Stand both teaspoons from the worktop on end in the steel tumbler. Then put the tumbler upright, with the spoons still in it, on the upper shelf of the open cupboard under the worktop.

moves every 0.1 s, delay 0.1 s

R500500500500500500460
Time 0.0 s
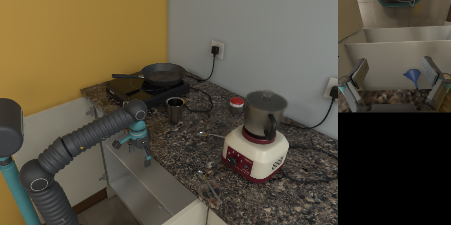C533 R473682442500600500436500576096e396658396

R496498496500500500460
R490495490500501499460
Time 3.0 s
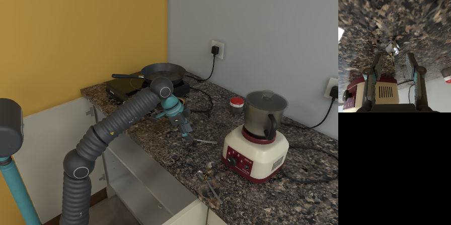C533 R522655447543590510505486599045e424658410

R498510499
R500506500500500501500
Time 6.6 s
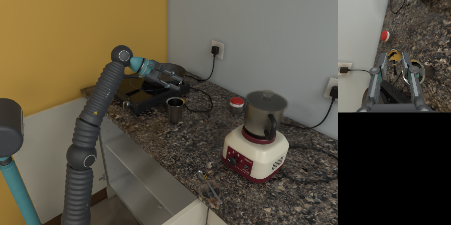C533 R509611477586549516477564427027e424660423

R494487513469478489500
R494489512468478490500
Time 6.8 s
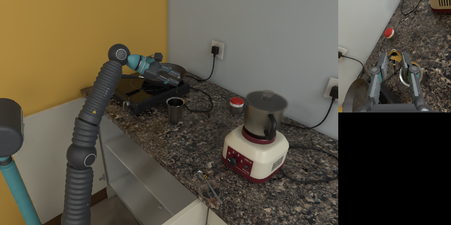C533 R507608480587545519495547412027e423660424

R496493511469479490500
R497496510471482491500
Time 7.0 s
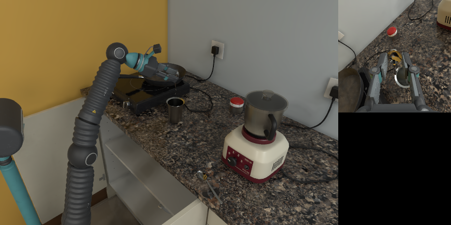C533 R506606482587543523512526404027e424660425

R497498507477486493500
R499502505484490496500
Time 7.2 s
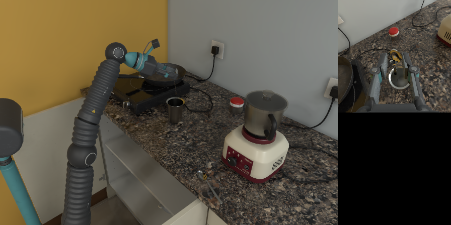C533 R506606484587542524523507403027e423661425

R499501501492495498500
hold
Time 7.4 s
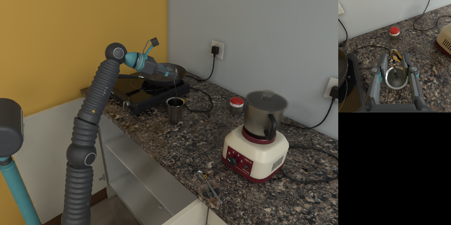C533 R506606484587543525528500404027e423660424

hold
hold
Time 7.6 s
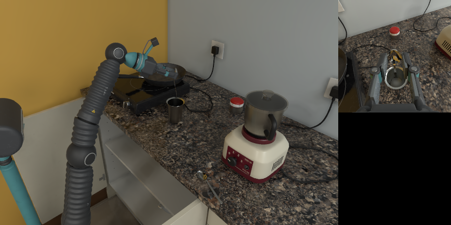C533 R506606484587543525528500404027e423660425

R502508500500500501500
R504517501499500502500
R504527501498500504500
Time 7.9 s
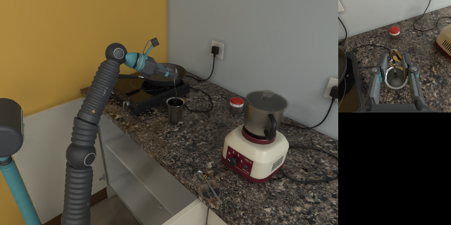C533 R506608485587543525528500404027e421659421

R505535502498500505500
R505538501498500506500
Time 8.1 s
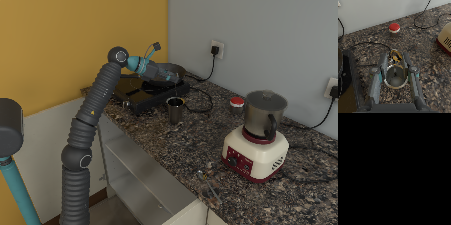C533 R507615485585546524528499404027e418658417

R505537501498500506500
R504529501498500504500
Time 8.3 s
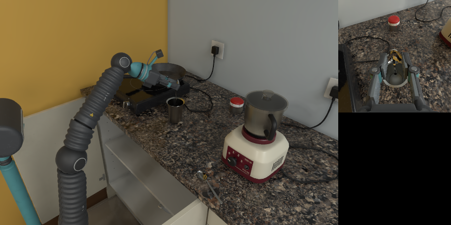C533 R508623485583550523528499404027e416658414

R502520502499500503500
R501514501
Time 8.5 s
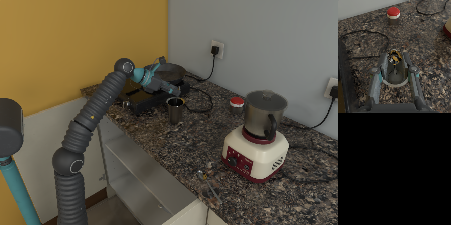C533 R509628486582552523528498404027e415657412

R502512501499500502515
R501507500
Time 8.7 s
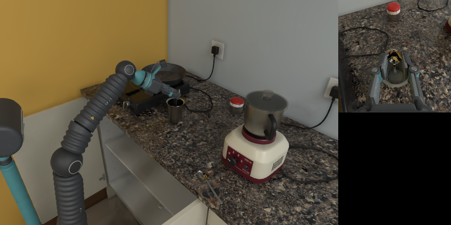C533 R509631486582553522528498404027e414657411

hold
hold
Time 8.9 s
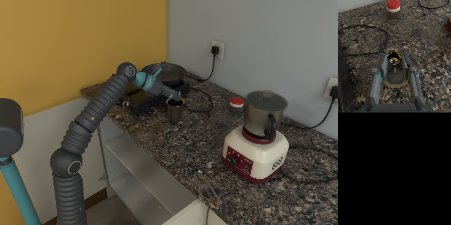C533 R510632486581554522528498404031e414657411

hold
hold
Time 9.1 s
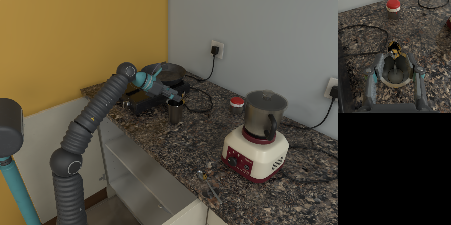C533 R509632486581554522528498404042e414657411

hold
hold
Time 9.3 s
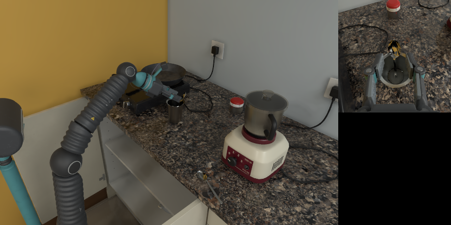C533 R509632486581554522528498404042e414657411

hold
R494493498
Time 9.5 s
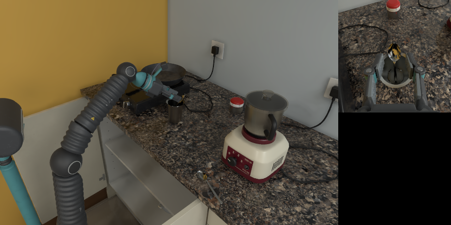C533 R509632486581554522528498404042e414657411

R487486496
R480479495
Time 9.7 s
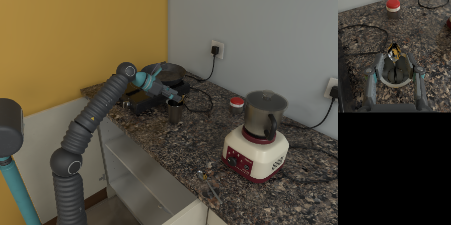C533 R508631485581554522528498404042e414657411

R479477491501502501500
R491479473507510503500
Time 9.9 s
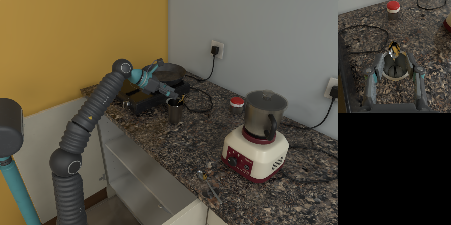C533 R503626484581554522527498404042e414657412

R506485454512520506503
R516495443512525509500
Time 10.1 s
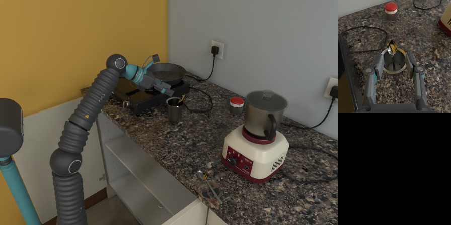C533 R503622477581555518518505402042e414657412

R519505442509526510500
R520513442505525510500
